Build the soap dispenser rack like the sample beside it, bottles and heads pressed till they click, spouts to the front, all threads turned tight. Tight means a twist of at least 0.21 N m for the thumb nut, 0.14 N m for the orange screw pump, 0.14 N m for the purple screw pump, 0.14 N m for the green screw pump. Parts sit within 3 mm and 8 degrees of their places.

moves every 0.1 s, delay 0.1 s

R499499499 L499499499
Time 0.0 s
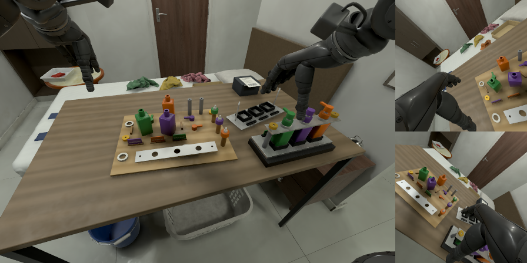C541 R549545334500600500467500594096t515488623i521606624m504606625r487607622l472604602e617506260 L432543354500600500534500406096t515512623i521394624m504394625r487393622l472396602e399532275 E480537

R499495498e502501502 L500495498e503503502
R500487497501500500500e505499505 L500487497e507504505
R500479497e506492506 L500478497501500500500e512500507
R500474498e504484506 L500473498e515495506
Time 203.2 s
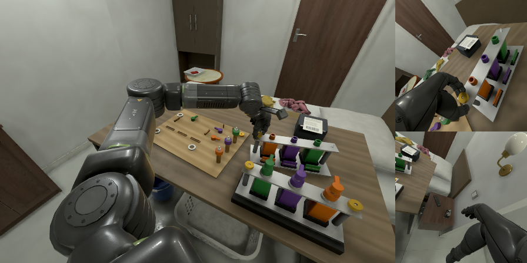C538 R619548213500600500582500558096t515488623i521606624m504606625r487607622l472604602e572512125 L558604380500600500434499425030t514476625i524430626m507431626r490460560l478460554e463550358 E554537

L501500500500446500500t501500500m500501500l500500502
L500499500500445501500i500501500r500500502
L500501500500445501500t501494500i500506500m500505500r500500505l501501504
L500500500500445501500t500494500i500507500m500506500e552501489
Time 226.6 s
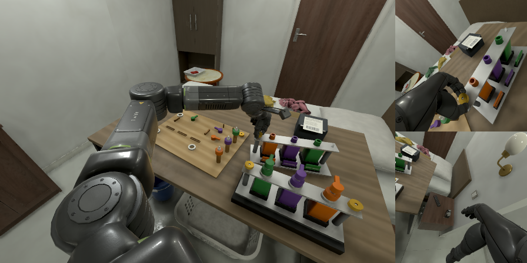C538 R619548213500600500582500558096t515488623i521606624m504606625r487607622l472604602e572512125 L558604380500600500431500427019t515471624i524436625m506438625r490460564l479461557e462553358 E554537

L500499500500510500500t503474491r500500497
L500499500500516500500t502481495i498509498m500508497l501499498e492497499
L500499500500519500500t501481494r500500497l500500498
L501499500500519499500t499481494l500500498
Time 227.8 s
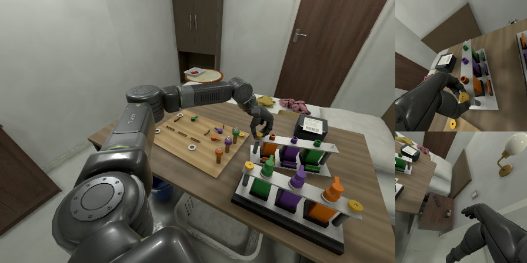C538 R619548213500600500582500558096t515488623i521606624m504606625r487607622l472604602e572512125 L559604381500600500401500488017t521469624i523436625m505440624r490458556l478459551e460555357 E554537

L501499498500511500500t499497500i500502500m500501500r501500500
Lt499501500i500499500m500499500
Lt499501500i500498500m500499500
Lt499501499i500497500m500499499
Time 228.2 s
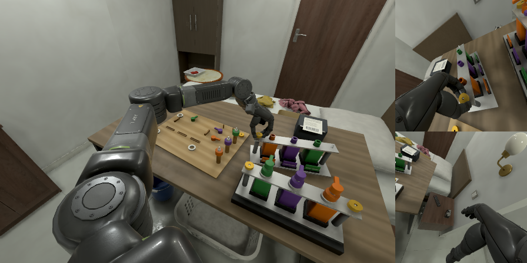C538 R619549213500600500582500558096t515488623i521606624m504606625r487607622l472604602e572512125 L559604380500600500400500501020t523472625i524436625m505439625r491458556l478459551e462556358 E554537

Lt499501500i500497500m500498500
Lt497505500i500495500m500492500r499501502l500501502
Lt494506500i500496500m501491500r499501504l500502505
Lt495504500m501494500l500501504
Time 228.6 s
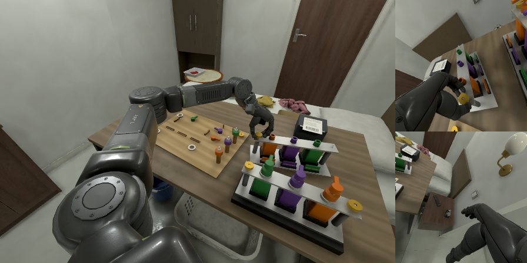C538 R619549213500600500582500558096t515488623i521606624m504606625r487607622l472604602e572512125 L559604380500600500400500501029t520475624i524430625m505433625r490459558l478460552e462556358 E554537

Lt496501500r500501506
Ll501500502
Lm501500501r500500505
Lr500500502l500500502
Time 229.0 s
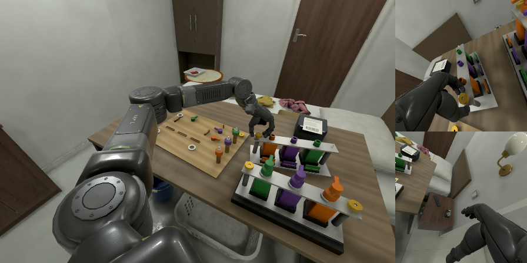C538 R619549213500600500582500558096t515488623i521606624m504606625r487607622l472604602e572512125 L559604381500600500400500501034t516478624i524429625m506429625r490460563l478460556e462556358 E554537

Ll500500502
Lr500500501
L500499499500499500500l500500502
L500499500500486500500
L500500500500470500500l501500501e492491500
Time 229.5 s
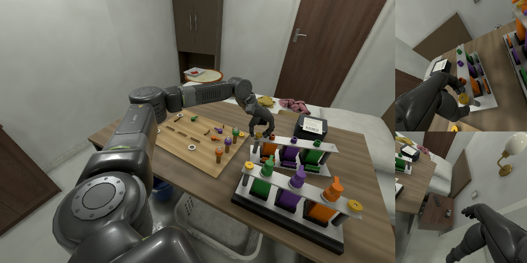C538 R619549213500600500582500558096t515488623i521606624m504606625r487607622l472604602e572512125 L559604380500600500400500499034t515478624i524429625m506429626r490460566l478461559e462556358 E554537

L499500500500461500500
L500500499500458500500m500499500e500501500
L500499500500458500500e506511500
L501499500500471500500
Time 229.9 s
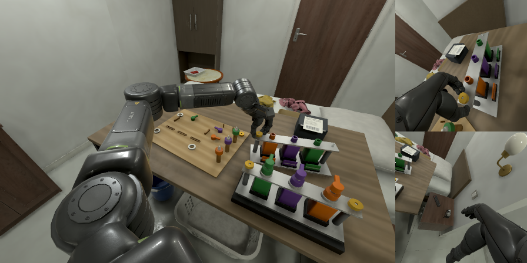C538 R619548213500600500582500558096t515488623i521606624m504606625r487607622l472604602e572512126 L558604380500600500415500447034t515478624i524429625m507429626r490460566l479461560e459553358 E554537

L501499501500486500500
L501499500
Lt500498500i500502500m500502500
Lt500495500i500505500m500506500
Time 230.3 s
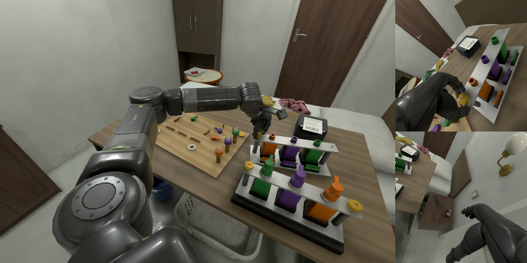C538 R619548213500600500582500558096t515488623i521606624m504606625r487607622l472604602e571512125 L559604381500600500427500432034t515478624i524429625m507428626r490460566l479461560e462556358 E554537

Lt500495500i500505500
Lt500495500i500505500m500506500
Lt499500500i500505500m500506500
Lt500501500i500505500m500506500
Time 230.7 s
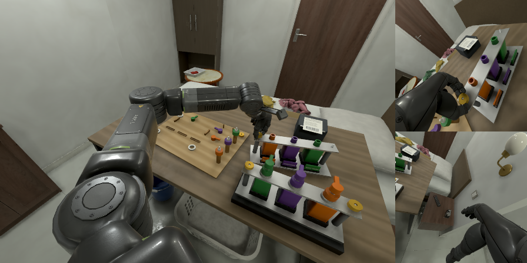C538 R619548213500600500582500558096t515488623i521606624m504606625r487607622l472604602e572512125 L559604380500600500427500432024t515474625i524435625m507435626r490460566l479461560e462556358 E554537

Lt500499500i500501500m500501500
Lt501488498i499504499m500504498r500500499l500500499
Lt502477493i499508497m499508496r500500497l500500497
Lt503469489i498513495m499513494
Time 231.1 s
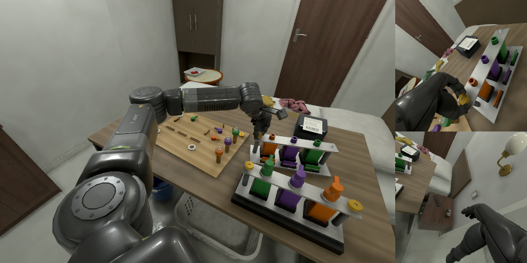C538 R619548213500600500582500558096t515488623i521606624m504606625r487607622l472604602e572512125 L559604380500600500427500432021t515473625i523437626m507438626r490460566l479460559e462556358 E554537

Lt503471489m499513494r500500497l501500497
L500499500500506500500i498515495m499514494r500500497
L500499500500514500500t504472489r500500497l500500498
L500499500500518500500r500500497l500500498
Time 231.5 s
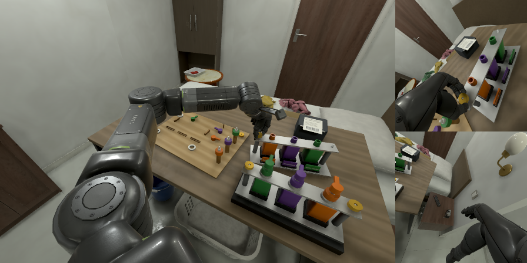C538 R619548213500600500582500558096t515488623i521606624m504606625r487607622l472604602e572512125 L558604380500600500423500436018t515471624i524437625m505439625r490460562l479460555e461556358 E554537

L500499500500519500500
L501499499500519499500t501472489r500499497l500499498
L501499499500520499500
L500499499500520500500t498472489i497516494m501511495r500499498l500499498
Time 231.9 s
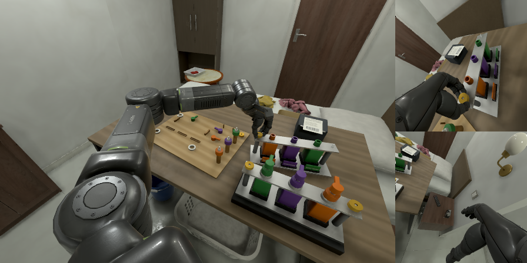C538 R619548213500600500582500558096t515488623i521606624m504606625r487607622l472604602e572512125 L559604380500600500409500459017t519470624i525437626m505440625r490459559l479460553e459556357 E554537

L501499499500519500500
L501499499500519500500t494474490r500499498l500499499
L501499498500520500500
L501499497500521500500
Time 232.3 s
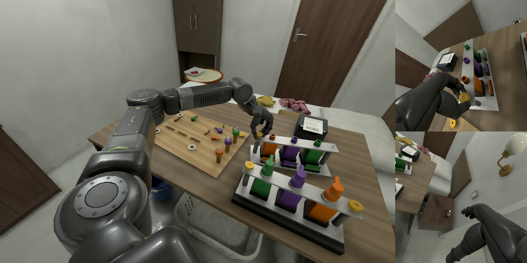C538 R619548213500600500582500558096t515488623i521606624m504606625r487607622l472604602e572512125 L559604381500600500401500484016t522470624i524436626m505442624r490458557l478459551e460557357 E554537

L501499497500520500500t495477492i498515495m500507497r499499500
L501499496500514500500t495490497i499507498m500502499r500499500
Lt497500500i501500500m500498500r500501500
L500499495500503501500t497501500i500499500m500497500r500501500
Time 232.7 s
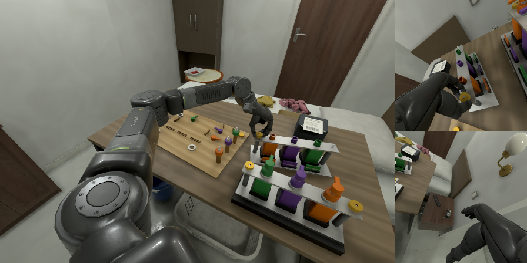C538 R619548213500600500582500558096t515488623i521606624m504606625r487607622l472604602e572512125 L559604381501600500400501506016t526470624i524435626m505444624r490458556l478458551e462559357 E554537

Lt496502500i500499500m501496500
L501499495t497502500i500498500m501496501
Lt498504500i500496500m501493501
Lt496507500i499494499m501489500r500502503l500500503
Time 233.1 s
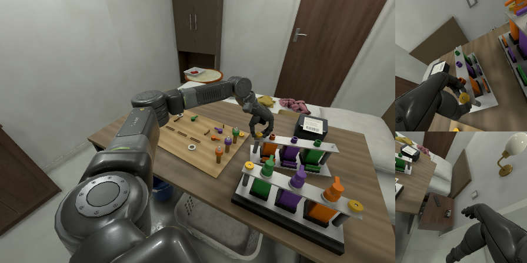C538 R619548213500600500582500558096t515488623i521606624m504606625r487607622l472604602e572512125 L559604380501600500400501507024t522474624i525433626m506438625r490459556l478458551e463559357 E554537

Lt494506500i499496500m501489500r500501506l501502505
Lt495502500i499499500m500494500r500501505l500501503
Lt497499500m500499500l501502503
Lr500500502l500501504
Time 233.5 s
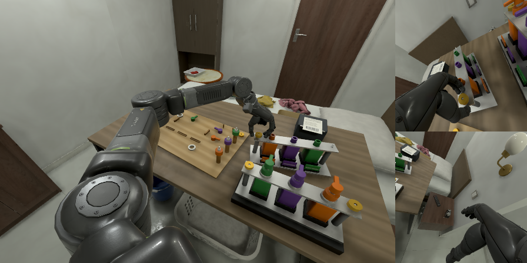C538 R619548213500600500582500558096t515488623i521606624m504606625r487607622l472604602e572512125 L559604380500600500400500508036t516479624i523428626m506428625r490460562l478460555e463559358 E554537

Lt499499500r500500502l501501503
Lr500500502l500500502
Lr500500502l500500501
Ll500500501
L500499500500497500500r500499502
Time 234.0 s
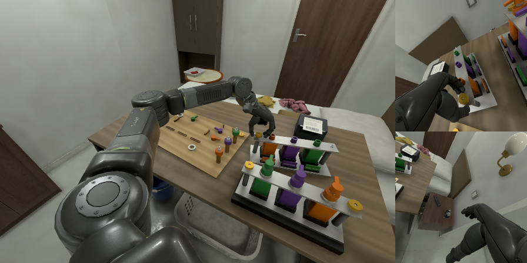C538 R619548213500600500582500558096t515488623i521606624m504606625r487607622l472604602e572512125 L559604380500600500400500508035t515478624i523429626m506428625r490460565l478461559e463559358 E554537

L500499500500490500500e494494500
L499500500500480500500
L499500500500468500500
L499499499500460500500
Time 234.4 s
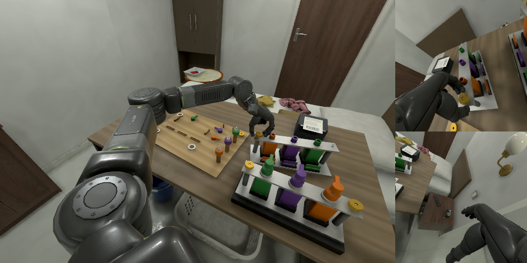C538 R619548212500600500582500558096t515488623i521606624m504606625r487607622l472604602e571512125 L558604380500600500401500488035t515478624i523429626m506428625r490459566l479461560e461556358 E554537

L500499499500457500500
L501500500500456500500
L501499501500457500500
L501499501500463500500
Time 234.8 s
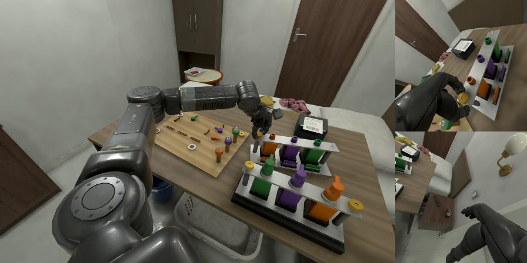C538 R619548213500600500582500558096t515488623i521606624m504606625r487607622l472604602e572512125 L558604380500600500425500434034t515478624i523429626m506428625r490459566l479461560e460555358 E554537

L501499500500478500500i501499500
hold
hold
L499499500t500496500i500505500m500504500
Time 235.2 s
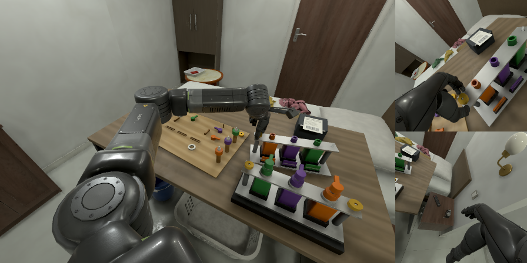C538 R619548213500600500582500558096t515488623i521606624m504606625r487607622l472604602e571512125 L558604380500600500445500416035t515478624i524428626m506428625r490459566l479461560e465555358 E554537

hold
Lt500496500i499506500m500504500
Lt500496500i500506500m500504500
Li500506500m500504500
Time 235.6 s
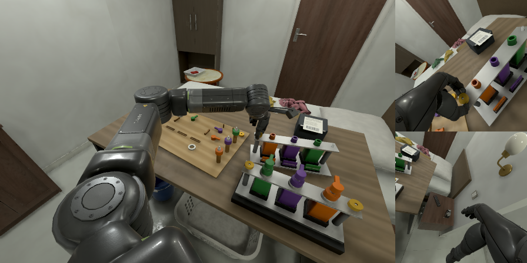C538 R619548213500600500582500558096t515488623i521606624m504606625r487607622l472604602e571512125 L558604380500600500445500416026t516474624i524434626m506433625r490459566l479461560e465555358 E554537

Lt500501500i500506499m500504500
Li500501499m500504500
Lt500497499i499503499m500501500
Lt501486497i498508498m500505498r500500498l500500499
Lt501478494i498512497m500508496r500500497l501500497
L500499500500503500500t501480494i498512496
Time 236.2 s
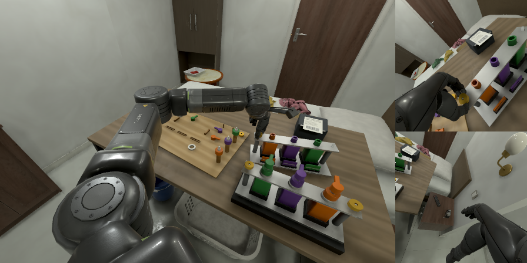C538 R619548213500600500582500558096t515488623i521606624m504606625r487607622l472604602e571512125 L558604380500600500445500416021t516473624i524437626m506436625r490459566l479461559e465555358 E554537

L500499500500510500500i498512496m499509496r500500497l501499497e494496500
L499499500500516500500t501479494i498513496r500500497
L499499500500518500500t501477492i498514495m499510496r500500497l500500498
L500499500500519500500t500474491i498516495m500510496r500500497l500500498
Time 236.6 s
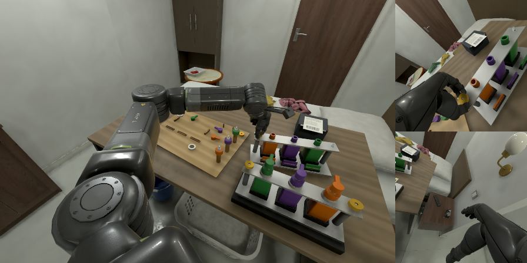C538 R619548212500600500582500558096t515488623i521606624m504606625r487607622l472604602e571511125 L558603380500600500435500424019t517472624i524438626m506438624r490459562l479460556e463554358 E554537

L500499500500520499500t498473490i497517494m500511496l500500498
L500499500500520499500t496473490m500509496r500499497l500499498
L500500499500519500500l500499498
L500500499500520500500
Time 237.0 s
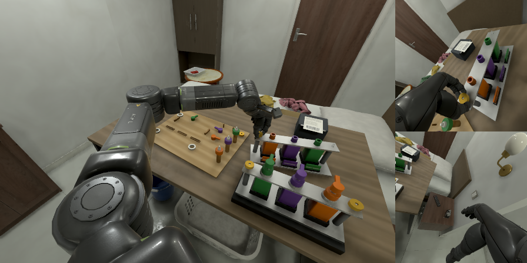C538 R619548212500600500582500558096t515488623i521606624m504606625r487607622l472604602e571511125 L558603380500600500417500444018t520471624i524437626m505440624r490459559l479460553e460555357 E554537

L501500498500520500500t497473490i498519493m501507497r499499498l500499499
L501500498500520500500
L501500497500520500500m501505498l500499499
L501499497500518500500t497484495i497512497m500503499
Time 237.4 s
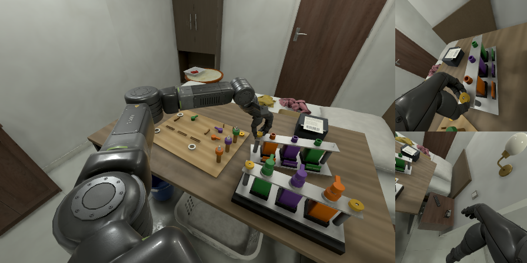C538 R619548212500600500582500558096t515488623i521606624m504606625r487607622l472604602e571511125 L558603381500600500405500467017t518471624i525437626m506441624r490458556l478459552e459555357 E554537

L501499497t498498500i498502500m500501500r500500501l500501500
Lt498501500i499499500m500499500l500501501
Lt498502500i499498500m500498500
Lt498502499i499498499m500497499
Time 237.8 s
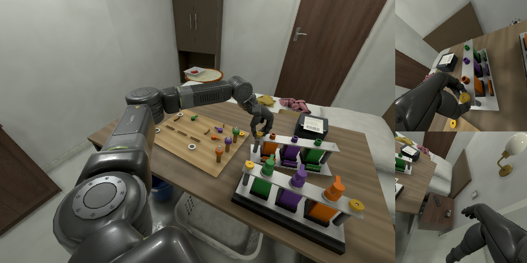C538 R619548212500600500582500558096t515488623i521606624m504606625r487607622l472604602e571511125 L558603381501600500402501482020t520472625i524435627m505441624r490458557l478459551e459556357 E554537

Lt498502500i499498500m500497500
Lt498506499i500492499m501491500r500500502l501500502
Lt498505500i500494499m501490501r501502503
Lt498502500i500497499m501492501r500501506l501502505
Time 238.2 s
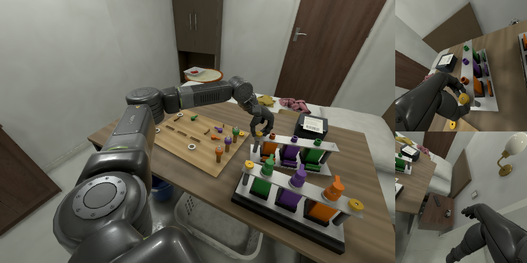C538 R619548212500600500582500558096t515488623i521606624m504606625r487607622l472604602e571511125 L559603380500600500401500483028t518476624i523431626m505436624r490458558l478459552e459556357 E554537

Lm501497501
Lt499499500i500501500r500500504l500500503
Lr500500502l500500502
Lr500500502l500500502
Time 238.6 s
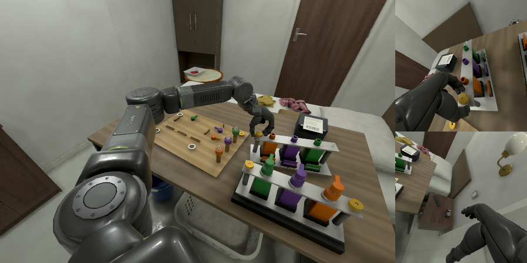C538 R619548212500600500582500558096t515488623i521606624m504606625r487607622l472604602e571511125 L558603380500600500402500483035t516478624i523428625m507428625r490460564l478460557e459556357 E554537

hold
hold
L500491500e500494500
L497482501t500503500i500497500m500497500
L486474505500494500500t500505500i500495500m500495500
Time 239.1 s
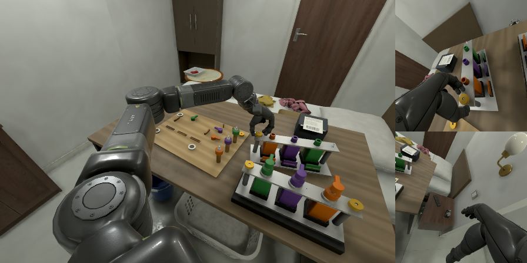C538 R619548212500600500582500558096t515488623i521606624m504606625r487607622l472604602e571512125 L559601380500600500402500483035t515478624i523428625m507428625r490460566l478461559e459556357 E554537

L472473509500487501500
L459479514500482500500
L450488517500480500500
L446497518500480500500
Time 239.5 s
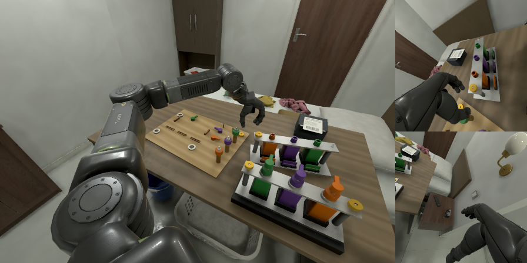C538 R619548213499600500582500558096t515488623i521606624m504606625r487607622l472604602e571512125 L546593385500600500407500464044t515483624i523424625m507423625r490460566l478461559e451552356 E554537

L446501519500481500500
L446505519499481501500
L446507519499480501500
L447508519500480500500
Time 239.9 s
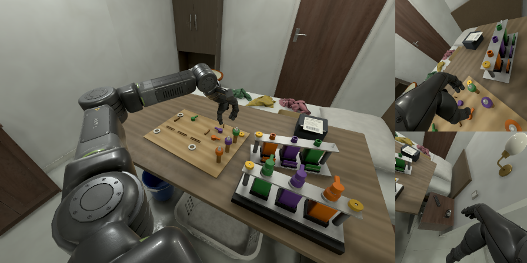C538 R619548213500600500582500558096t515488623i521606624m504606625r487607622l472604602e572512125 L524593393500600500420500440044t515483624i523424625m507423625r490460566l478461559e434552350 E554537

L447510518500480500500
L447511518500480501500
L448512518500481501500
L449513519500481501500e477501483
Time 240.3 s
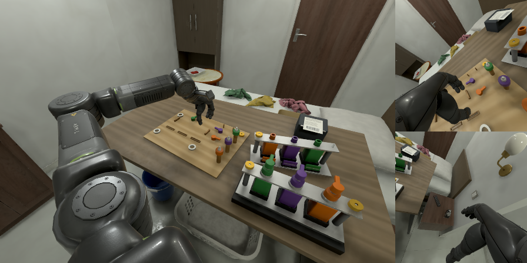C538 R619548213500600500582500558096t515488623i521606624m504606625r487607622l472604602e572512125 L501598401500600500441500420044t515483624i523424625m507423625r490460566l478461559e421552343 E554537

L449513519500481500500e480502483
L449514519500480500500
L449515518500480501500
L450517518500481501500
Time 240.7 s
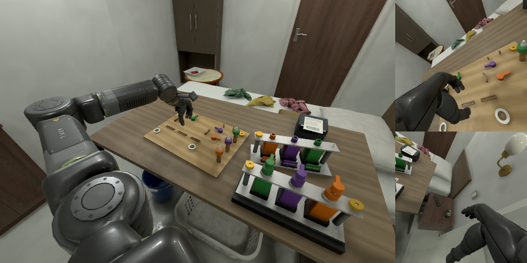C538 R619548212500600500582500558096t515488623i521606624m504606625r487607622l472604602e572512125 L480603409500600499465500406044t515483624i523424625m507423625r490460566l478461559e412551335 E554537

L449518518501480500500
L450519518501480500500
L452519517500481501500e496502496
L454521517500482501500
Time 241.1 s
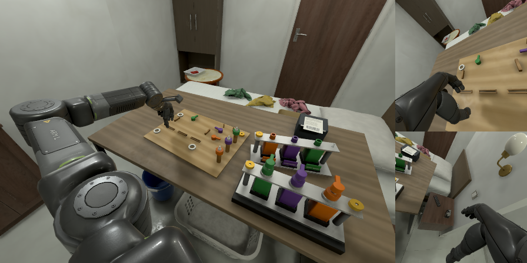C538 R619548212500600500582500558096t515488623i521606624m504606625r487607622l472604602e572512125 L458611416500600500493500400044t515483624i523424625m507423625r490460566l478461559e408550331 E554537

L460522515500483500500
L470520511500486501500
L483516506500490501500
L493509503
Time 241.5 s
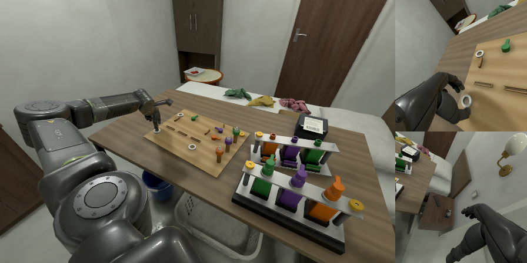C538 R619548213500600500582500558096t515488623i521606624m504606625r487607622l472604602e572511125 L443620422500600499515499401045t515483624i523424625m507423625r490460566l478461559e408551331 E554537

hold
L501499500501500500500
hold
hold
